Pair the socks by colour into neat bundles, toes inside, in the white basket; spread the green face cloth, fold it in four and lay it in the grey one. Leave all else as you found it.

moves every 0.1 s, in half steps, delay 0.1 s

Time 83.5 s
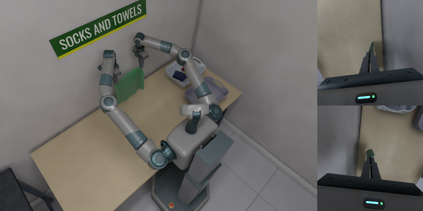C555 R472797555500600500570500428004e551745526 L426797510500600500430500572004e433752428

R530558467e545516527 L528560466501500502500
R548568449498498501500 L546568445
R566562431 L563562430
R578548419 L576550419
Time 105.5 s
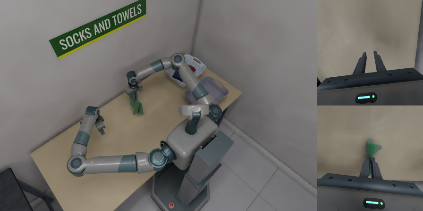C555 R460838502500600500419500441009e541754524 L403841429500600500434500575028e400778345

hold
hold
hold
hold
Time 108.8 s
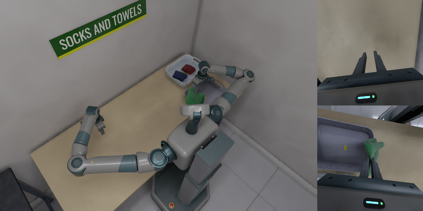C555 R586829515495600491426491433009e669782516 L403841430500600500434500575028e400778345

R581584569495500516500e566596413
R582574571492500515500
R583564572489500514500
R581562569489500514500
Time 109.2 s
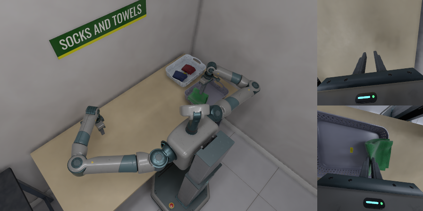C555 R598842526486598487427481434009e681797502 L403841430500600500434500575028e400778345

R578560566492500511500e521536458
R572560563494500510500
R567560558495500507500
R563562554
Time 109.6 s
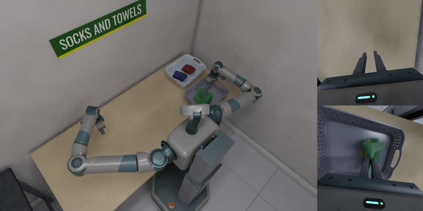C555 R610852537480596482429473435009e685804494 L403841430500600500434500575028e400778345

R555560548497500504500e504506491
R551560544e499508498
R546554538499500503500
R539550534499500503525
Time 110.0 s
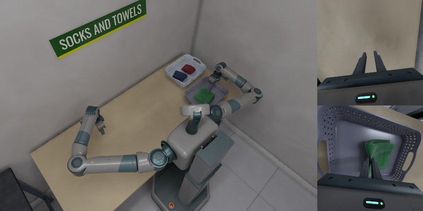C555 R619863545478595480429470436009e686806491 L403841430500600500434500575028e400778345

R531532527
R523508520
R520474517
R518442513502500499509e501476506
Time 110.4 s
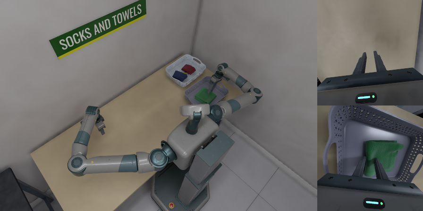C555 R624867549477595479430469436034e686805492 L403841430500600500434500575028e400778345

R506410504509500491500e500472509
R490386489515500481511e497474513
R472376471524500472500e496466515
R461376462529500468506e490458525
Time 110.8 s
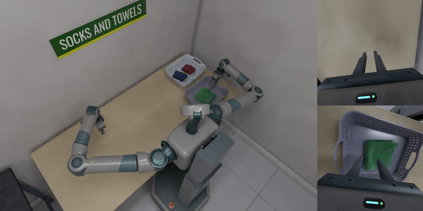C555 R624853550482597484428476435054e686802492 L403841430500600499434501575028e400778345

R462394459528500470500e490452525
R468416467523500475500e486456530
R479448477e490468521
hold
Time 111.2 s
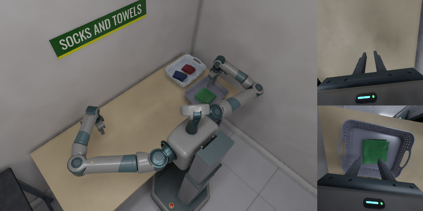C555 R618836544499600500426499433060e684795496 L403841430500600500434501575028e400777345

hold
hold
hold
hold
hold
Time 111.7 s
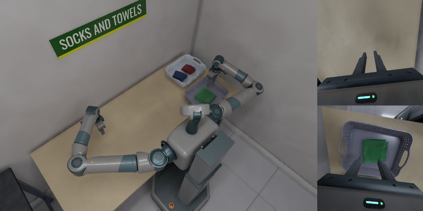C555 R618835543499600500426500433060e684794497 L403841430500600500434500575028e400778345

hold
R496496497
R496496496
hold
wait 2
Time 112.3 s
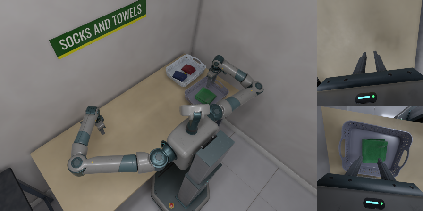C555 R617835543499600500426499433060e684794497 L403841430500600500434500575028e400778345

hold
hold
hold
hold
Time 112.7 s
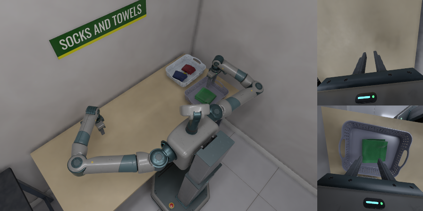C555 R617835543499600500426499433060e684794497 L403841430500600500434500575028e400778345

hold
hold
hold
hold
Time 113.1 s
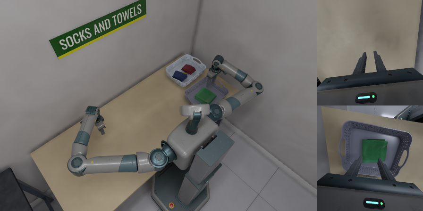C555 R617835543499600500426499433060e684794497 L403841430500600500434500575028e400778345

done
